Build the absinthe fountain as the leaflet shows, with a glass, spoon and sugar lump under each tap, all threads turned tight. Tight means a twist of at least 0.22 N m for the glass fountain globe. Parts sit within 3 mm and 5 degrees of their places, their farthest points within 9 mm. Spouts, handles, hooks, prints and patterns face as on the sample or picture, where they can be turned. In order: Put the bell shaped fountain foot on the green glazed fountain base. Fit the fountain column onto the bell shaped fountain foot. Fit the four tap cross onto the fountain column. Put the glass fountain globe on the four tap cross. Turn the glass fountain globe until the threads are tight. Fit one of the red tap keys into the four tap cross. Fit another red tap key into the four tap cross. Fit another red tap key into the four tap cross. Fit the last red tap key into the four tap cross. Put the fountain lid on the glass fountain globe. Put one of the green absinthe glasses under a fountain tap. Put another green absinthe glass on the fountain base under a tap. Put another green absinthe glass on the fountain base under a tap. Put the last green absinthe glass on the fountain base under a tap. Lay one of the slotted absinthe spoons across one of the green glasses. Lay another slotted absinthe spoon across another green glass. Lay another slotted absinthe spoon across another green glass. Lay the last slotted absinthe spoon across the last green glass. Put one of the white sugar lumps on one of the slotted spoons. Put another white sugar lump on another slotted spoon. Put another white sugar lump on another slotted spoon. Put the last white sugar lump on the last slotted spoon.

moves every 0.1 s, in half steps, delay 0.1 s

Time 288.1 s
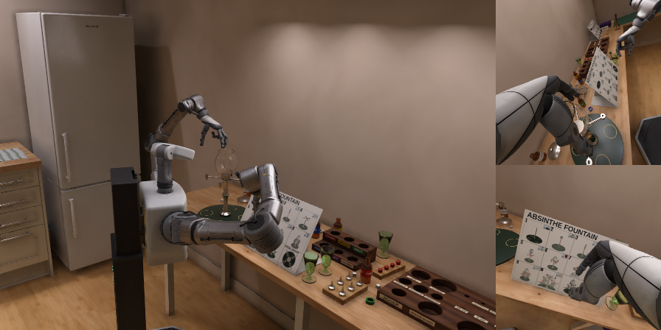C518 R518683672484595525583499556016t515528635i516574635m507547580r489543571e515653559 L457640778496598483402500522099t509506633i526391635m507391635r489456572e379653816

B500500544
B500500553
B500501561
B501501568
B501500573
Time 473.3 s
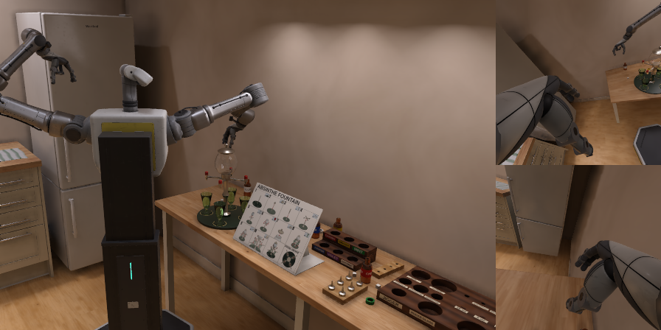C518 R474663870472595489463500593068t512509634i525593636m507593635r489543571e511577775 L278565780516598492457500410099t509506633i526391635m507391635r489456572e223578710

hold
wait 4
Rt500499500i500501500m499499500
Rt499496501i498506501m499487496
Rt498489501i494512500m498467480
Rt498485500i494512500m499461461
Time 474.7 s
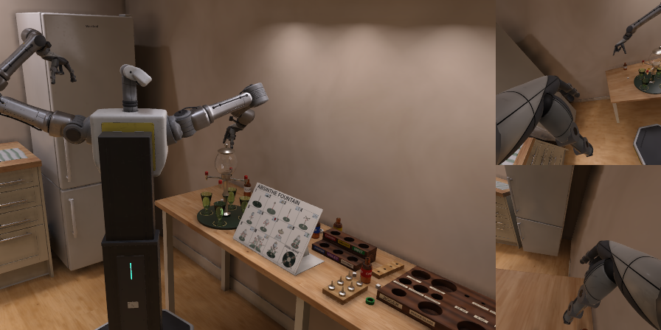C518 R474663870472595489463500593072t509491633i516610635m506547585r489543571e511577775 L278565780516598492457500410099t509506633i526391635m507391635r489456572e223578710

R503494490500498500500t501505501i500497501
R510488476500492500500t501508501i500493501
R517480455500486500500t502511500i500490500
R528470433500478500500t501507500i500490500
R535462416500474500500i500491498
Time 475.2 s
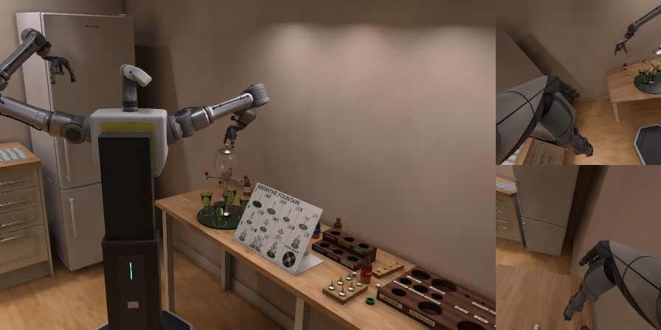C518 R477660864473596487456500590057t510501636i516601636m506547580r489543571e515577767 L278565780516598492457500410099t509506633i526391635m507391635r489456572e223578710

R538458407499470502500t501503499i500491495
R538456404499468502500t501507499i500490492
R538456404497468501500t502509495i500491490
R539456405497466501500t502510492i500491493
R539456405497466501500t502510490i500496496
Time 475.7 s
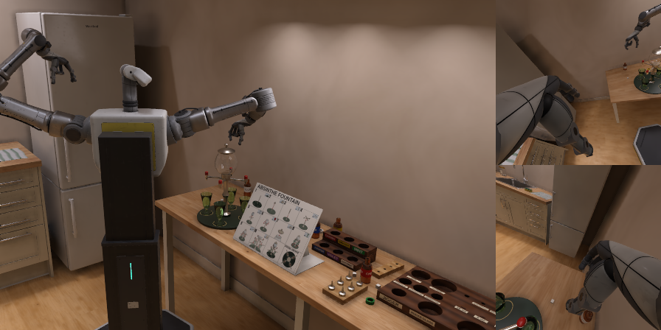C518 R487649839478596481433499574039t512510631i516584625m506547580r489543571e521579746 L278565779516598492457500410099t509506633i526391635m507391635r489456572e223578710

R540458403497468501500t502510493i500496499
R541462401497466501500t501506499e507516440
R543472402497464501500t499506503i501491498m500500498r500501498
R548486405497462501500t499497500i500499500m500499500r500500501
R554506411496462500500t500499497r500500501
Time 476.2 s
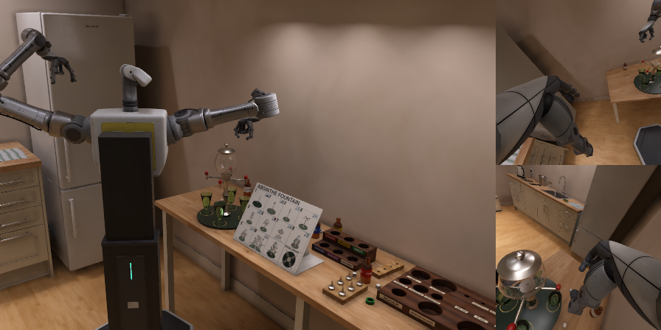C518 R498641815484596476415499553025t515521625i517577623m506547580r489543570e523582732 L278565779516598492457500410099t509506633i526391635m507391635r489456572e223578710

R557526418497460498500t500500497m500500501
R560548429498460499500t501503498
R560564440497462501500t500503499i500496499
R558576448496464500500t500509498i501490497m500500497r500500497
R555584458498466499500t500501500i500501500m501500500r499500500e501500533
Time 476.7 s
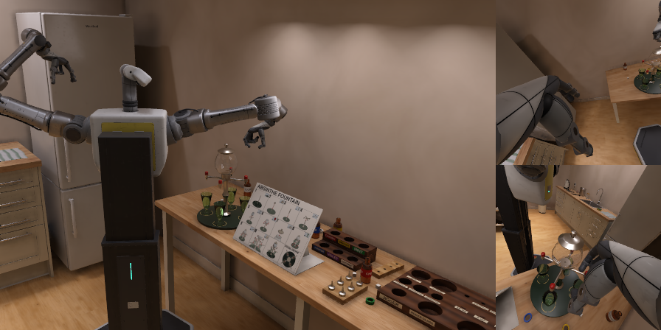C518 R515652793494595471401499516022t515523622i517576623m506547580r489543571e523583729 L278565780516598492457500410099t509506633i526391635m507391635r489456572e223578710

R555588461499468497500m500500501r500500501
R556586463499468497500i499506502m500500502
R555586461499468497500
R555586461501468498500
R554586462501468498500e495508569
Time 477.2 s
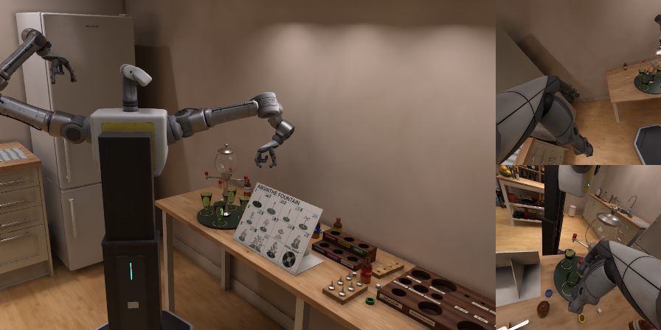C518 R531677783503595470401499486023t515524622i517578624m507547580r489543571e522582744 L278565780516598492457500410099t509506633i526391635m507391635r489456572e223578710

R554586462499468497500e497526565
R554588460499468497500
R554588462501468498500
R553586464501468498500
R553586461501468498500e498562536
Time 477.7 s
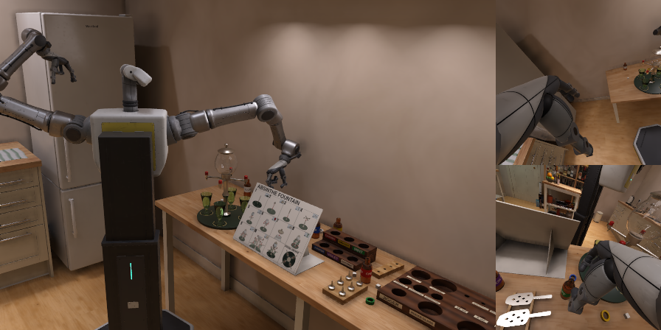C518 R546701773512595472409499458023t515523622i517578624m507547580r489543571e521593762 L278565780516598492457500410099t509506633i526391635m507391635r489456572e223578710

R553586461502468497500e501570526
R555586461502468497500e497572526
R553582464501468498500e499576518
R548576465501472498500e498578508
R538562471501478498500
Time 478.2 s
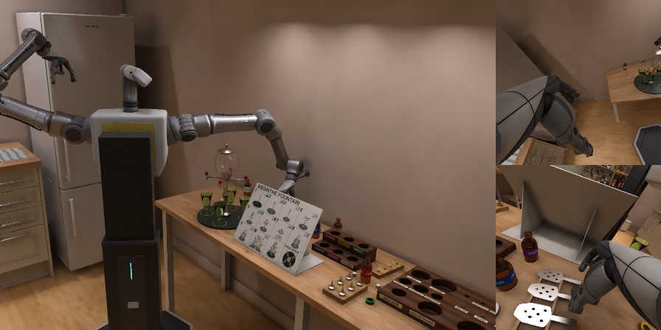C518 R560722764519595476424499435023t515523622i517578624m507547580r489543571e521610767 L278565780516598492457500410099t509506633i526391635m507391635r489456572e224578710

R527542481502484497500
R514524492502490497500
hold
R499498497
hold
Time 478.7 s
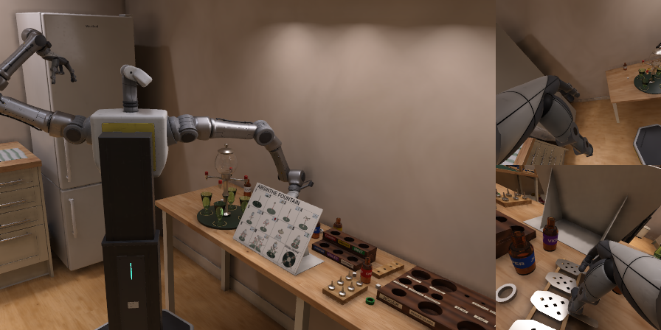C518 R567733760523595479433500426023t515523622i517578624m507547580r489543571e520621768 L278565780516598492457500410099t509506633i526391635m507391635r489456572e224578710

hold
hold
R502510497
R507520492e499530490
R508526491e498540492
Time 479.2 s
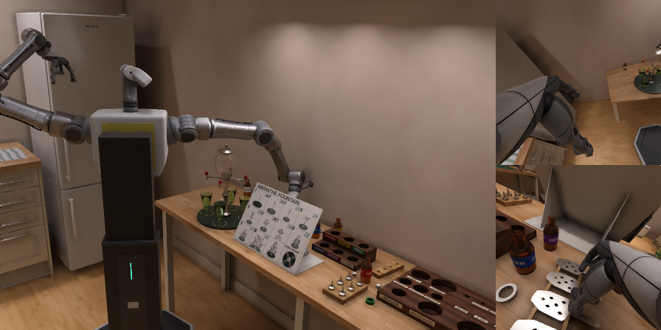C518 R567735760523595479433500426023t515523622i517578624m507547580r489543571e520622768 L278565780516598492457500410099t509506633i526391635m507391635r489456572e224578710

R506528490
R504524493
R503516495
R500508496
hold
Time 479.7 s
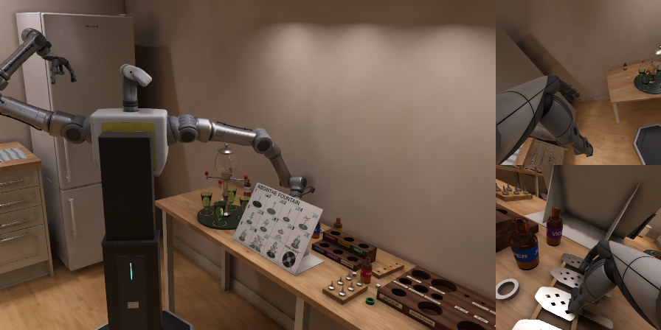C518 R569741758523595479433500426023t515524622i517578624m507547580r489543571e519631767 L278565780516598492457500410099t509506633i526391635m507391635r489456572e223578710

hold
Rt500502500i500498500
Rt501505500i501495500
hold
Rt501504500i501495500
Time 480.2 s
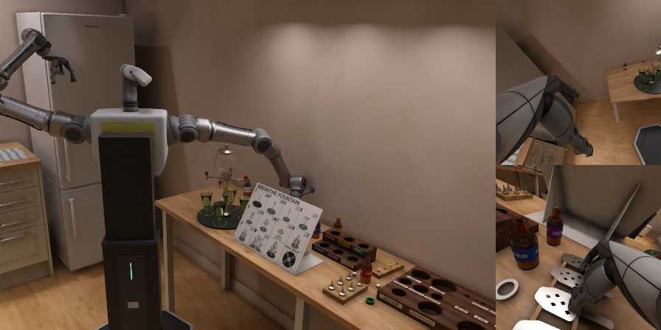C518 R569741758523595479433500426017t516527622i518574624m507547580r489543571e518632767 L278565780516598492457500410099t509506633i526391635m507391635r489456572e223578710

Rt500504500i500495500
Rt500499500i499500500
Rt500503499i500497498m500500499r500500499
Rt500506499i501494498m500500497r500500497
Rt500506499i501494498m500500496
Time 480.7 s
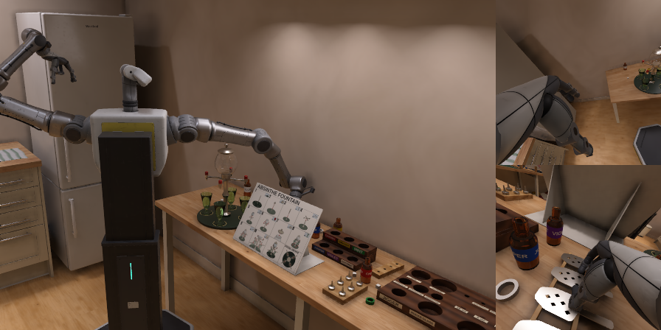C518 R569741758523595479433500426016t516528622i518573623m507547580r489543571e518632767 L278565780516598492457500410099t509506633i526391635m507391635r489456572e223578710

Rt500507499i501493498r500500497
Rt500504499i500495498m500500497r500500497
Ri500496499m500500497r500500497
Rm500500497r500501497
R498496499m500501497
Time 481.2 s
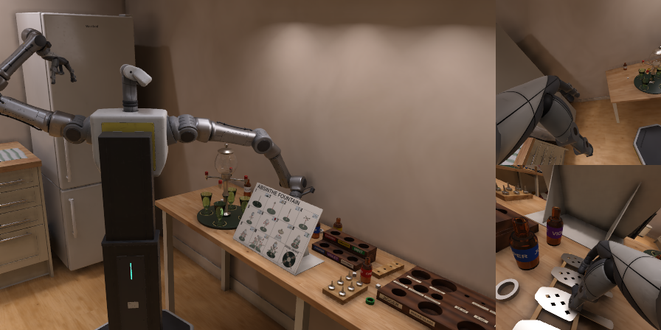C518 R569741758523595479433500426016t516528622i517573624m507547574r489544566e519631767 L278565780516598492457500410099t509506633i526391635m507391635r489456572e223578710

R498486499r500501499
R501474498
R499466497
R498458499
R498444499
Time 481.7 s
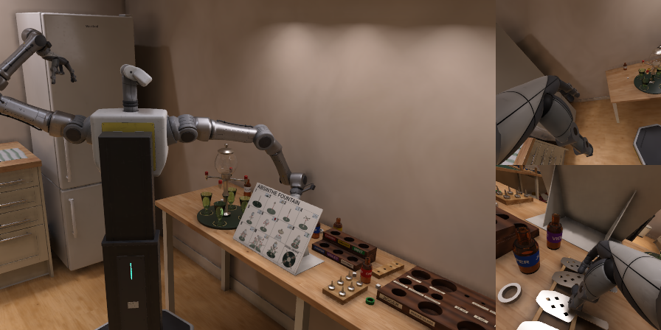C518 R569736758523595479433500426016t516528622i517573624m507548572r489545564e520626766 L278565780516598492457500410099t509506633i526391635m507391635r489456572e223578710

R496434500500502500500
R481436512500506500500t500504499i501496498
R465442528499510502500t500504499
R447454548499516502500t500505499i501495498r500501499
R432464565500520500500i501494498m500500499r500501498
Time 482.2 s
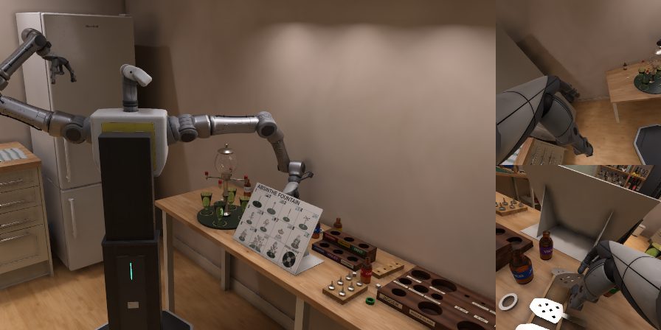C518 R564720763522595478429500430016t516528622i518573624m507548572r489545564e523610762 L278565779516598492457500410099t509506633i526391635m507391635r489456572e223578710

R423474573500522500500t501506498i501493498m500500498r500501498
R420480574502522501500t501507498m500500497r500501498e491484523
R418486573501522503500t501508498i501492497r500501498
R417486574499524502500t501508498m500501498
R420486574500524500500t501508498
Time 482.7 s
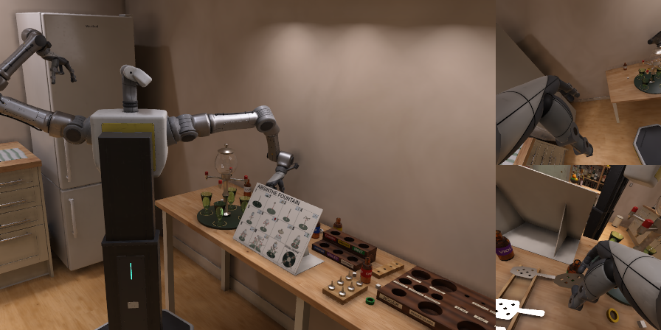C518 R541714785517595474415500447016t516528622i518572624m507548568r489547561e521603767 L278565780516598492457500410099t509506633i526391635m507391635r489456572e224578710

R420488574502524501500t501509498
R420488574502522501500
R417488574501522503500
R420486574499522502500e483504537
R420488574500524500500e481502540
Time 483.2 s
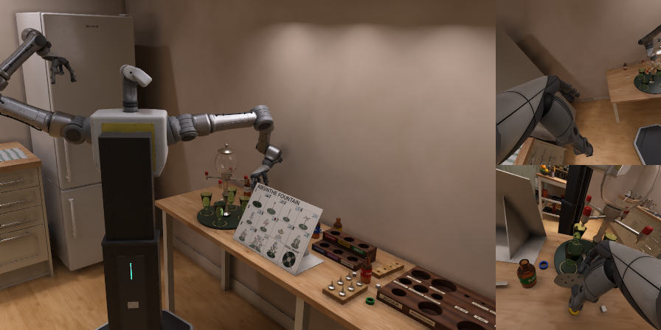C518 R521711803511595471406500465016t516528622i518573624m507549568r489547561e519604772 L278565780516598492457500410099t509506633i526391635m507391635r489456572e224578710

R420488574502524501500t501507498i501493498
R419488571502524501500t501508498i501492497
R418486566502526501500t501508498i501491497
R415490559502528501500t501508498
R424494539502532501500t501508498e493496512
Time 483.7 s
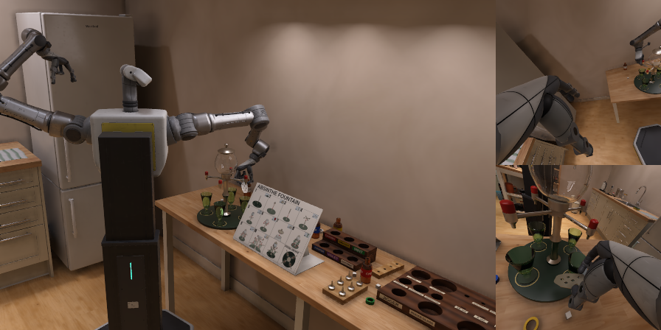C518 R496708824504595469401500490016t516528622i518572624m507549568r489547561e514604782 L278565780516598492457500410099t509506633i526391635m507391635r489456572e224578710

R435500513502534501500e501488498
R451506481502536501500
R467510458502534501500t500506499i501496499
R482510452502526501500t499498502i499503503m500498512r500497511
R493506468502514501500t500500502i500500503
